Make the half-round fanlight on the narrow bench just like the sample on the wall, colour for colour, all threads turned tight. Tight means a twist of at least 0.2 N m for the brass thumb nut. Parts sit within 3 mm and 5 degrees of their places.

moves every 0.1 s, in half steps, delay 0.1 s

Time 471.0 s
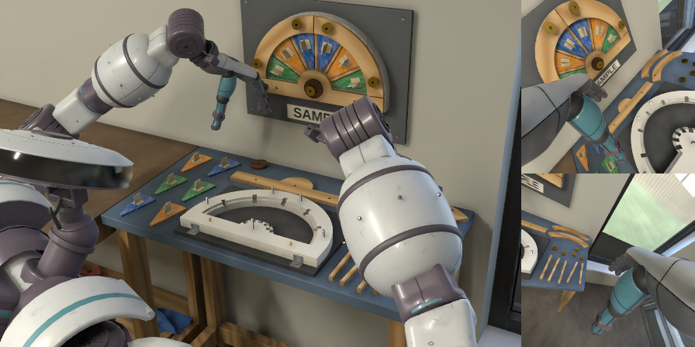C529 R547669498500600499580500560119t521486652i530630654m506630655e544664378 L480671626500600500419500441119t522514652i530370654m506370654e362677627

hold
Ri499500500m500498500
Ri497500500m500476498
Ri494500500m501446482
Ri493500499m502435454
Rm502455449
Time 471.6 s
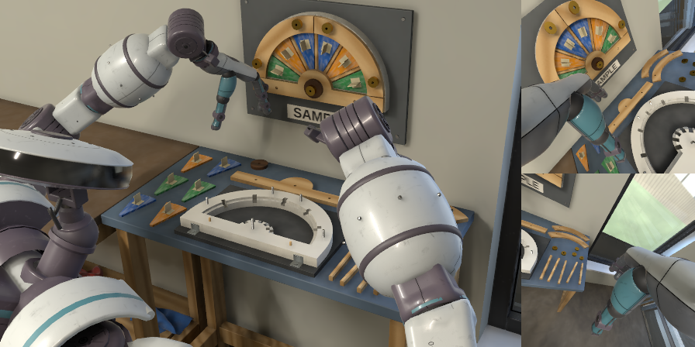C529 R547669498500600499580500560108t521486652i527630653m506600650e544664378 L480671627500600500419500441119t522514652i530370654m506370654e362677627

Rm502481465
hold
Rm500498492
Rm500500495
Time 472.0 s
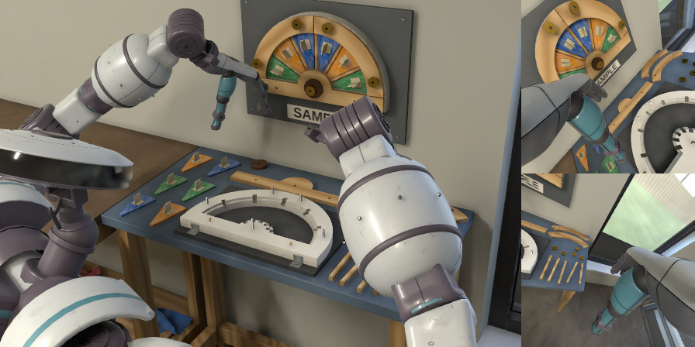C529 R547669498500600499580500560084t521486652i522626654m508555599e544664378 L480671627500600500419500441119t522514652i530370654m506370654e362677627

hold
R498502502502500502500
R494504506504500504500
R491506509505498508500
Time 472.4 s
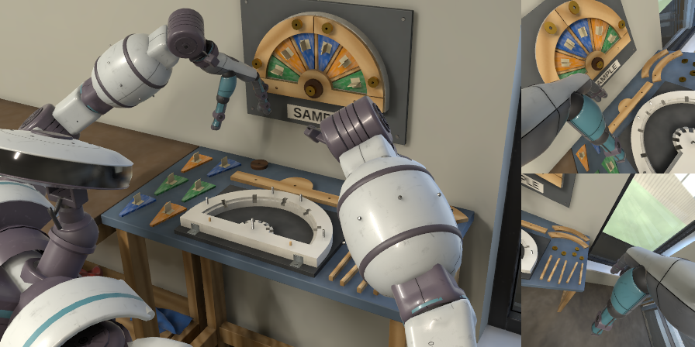C529 R547669498500600500580500560083t521486652i522626654m508554593e544664378 L480671627500600500419500441119t522514652i530370654m506370654e362677627

R487508515507498513500e498500494
R483510519509498517500e498500496
R478510520511498521500e498504494
R474510524514498525500e497504492
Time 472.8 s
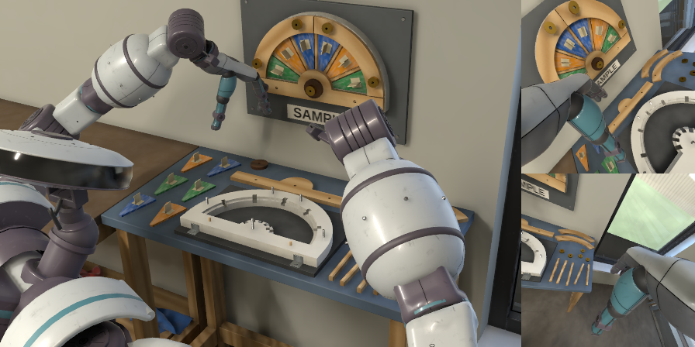C529 R544671501491600504580504560083t521486652i522626654m508554593e543664378 L480671627500600500419500441119t522514652i530370654m506370654e363677627

R468510528516498527500e497506490
R464508529518498531500e497508490
R462506531519500538500e497512488
R461500533523502544500e495514486
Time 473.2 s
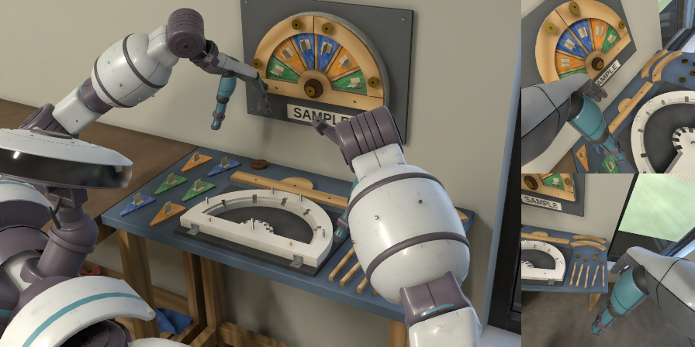C529 R537672507473595514577513563083t521486652i522626654m508554593e543665377 L480671626500600500419500441119t522514652i530370654m506370654e362677627

R461492535525504548500e495514486
R459484535526506552500e493510483
R461476535526510556500e493510483
R467466536528512562500e493514483
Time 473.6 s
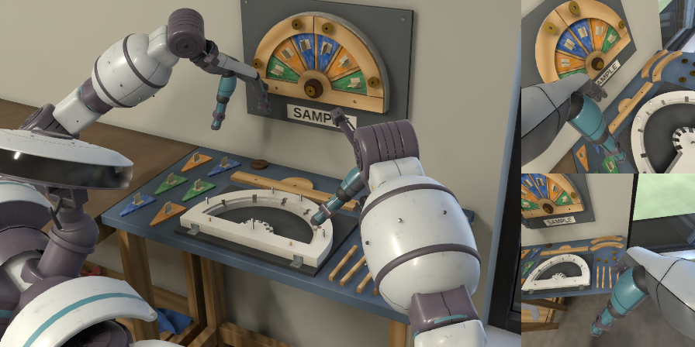C529 R527671515445578529572527564083t521486652i522625654m508554593e542668374 L480671627500600500419500441119t522514652i530370654m506370654e362677627

R477456534527514566500e493516483
R490448533527518570500e491512479
R500438532527520574500e491512479
R504446530526520578500e491518479
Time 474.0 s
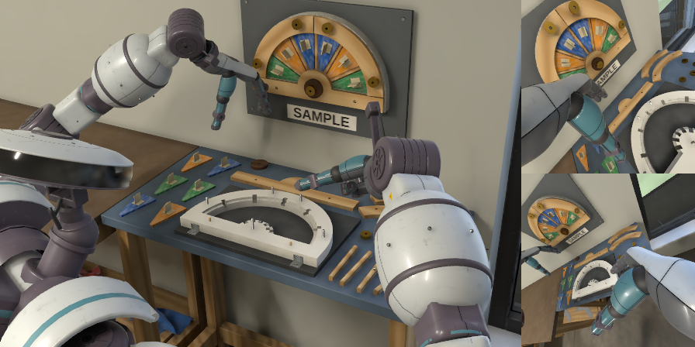C529 R521660523422541547562546564083t521486652i522625654m508554593e541670372 L480671627500600500419500441119t522514652i530370654m506370654e362677627

R494468530524514578500e493526483
R478496532521510576500e497534492
R471518534517508573500e498536496
R478530532513512575500e496538494
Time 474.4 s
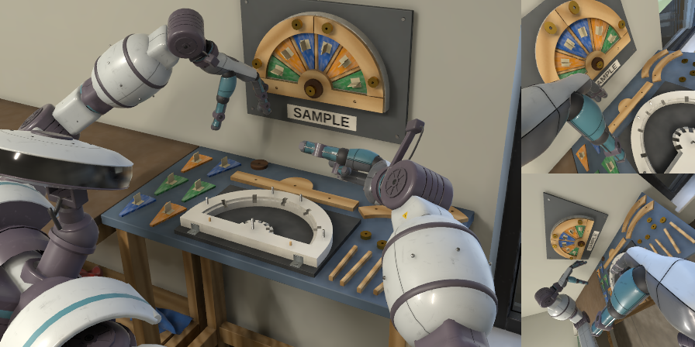C529 R519651530419489558540563567083t521486652i522625654m508554593e540674369 L480671626500600500419500441119t522514652i530370654m506370654e362677627

R492540529508516577500e496538496
R506558527502522580500e494540494
R522578526494526580500e494544494
R540580527490532579500e496538498
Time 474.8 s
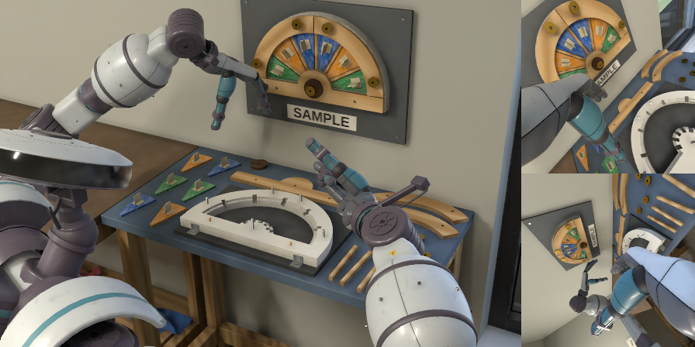C529 R518657536443448564510572568083t521486652i522625654m508554593e540681369 L480671626500600500419500441119t522514652i530370654m506370654e362677627

R572556535488534579500e505526514
R609510546492536578500
R637480552494536578500
R643472551496536580500e524496556
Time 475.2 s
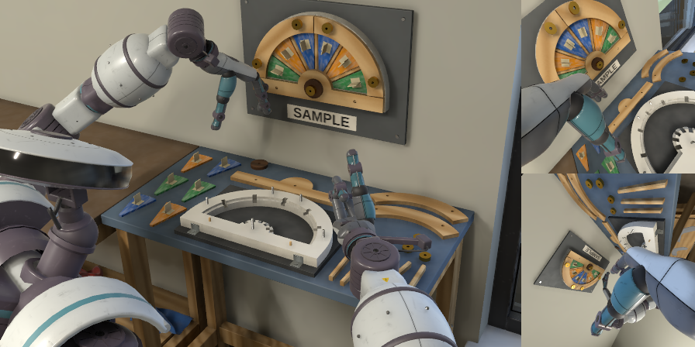C529 R534667544494434575484575564083t521486652i522625654m508554593e540688372 L480671626500600500419500441119t522514652i530370654m506370654e362677627

R635478546496534582500
R623494539496532582500
R610502534496532582500e522498562
R594512533494528582500e520502562
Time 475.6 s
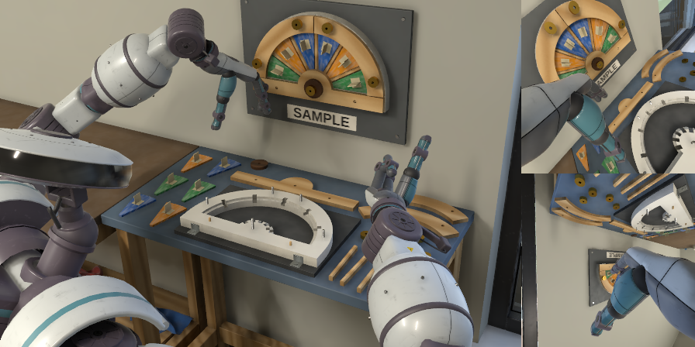C529 R564664553546448572460560569083t521486652i522625654m508554593e545687383 L480671627500600500419500441119t522514652i530370654m506370654e362677627

R576520532494526582500e518500561
R558522528492524580500e516494561
R538530525490520578500e514494559
R520530524490518576500e512492557
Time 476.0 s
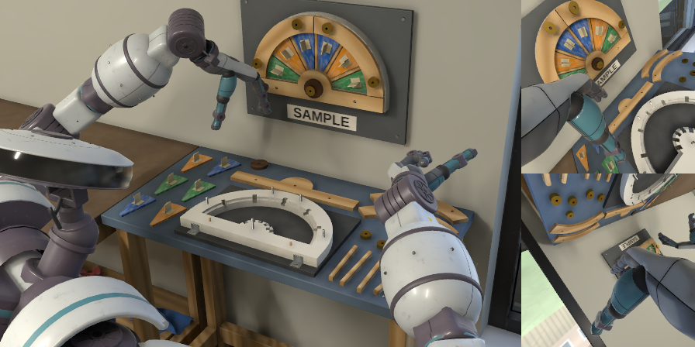C529 R582670559578488562446536576083t521486652i522625654m508554593e549687396 L480671627500600500419500441119t522514652i530370654m506370654e362677627

R507530521489516573500e510492555
R501534512485516571500e508492553
R502540496479516569500e507492547
R505544482475516562500e505492538
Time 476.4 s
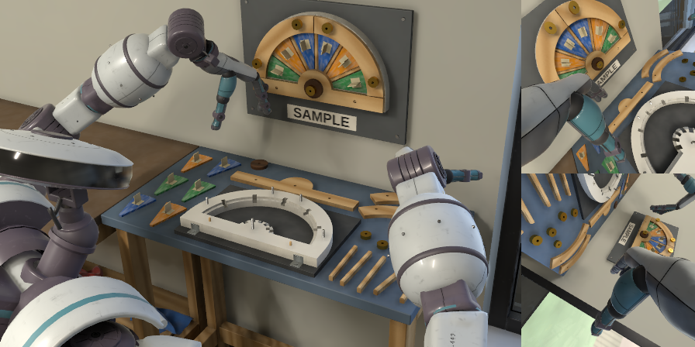C529 R585679562579535551442513581083t521486652i522625654m508554593e551685407 L480671627500600500419500441119t522514652i530370654m506370654e362677627

R500540472474514558500e504496532
R492534467474512554500e502496528
R484524469474510550500e502494528
R478518470475506546500e502494528
